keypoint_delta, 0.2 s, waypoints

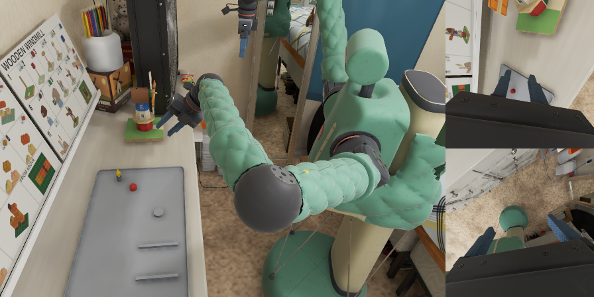R 105 476 1271, 0 100 0, 15 0 99, 110. L -159 606 881, -69 72 -1, 72 69 10, 36. Base. Camera 1714, 3 61 79, 100 -5 0

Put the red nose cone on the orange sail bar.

R500500500 L474498469535516500524530497 B500500500
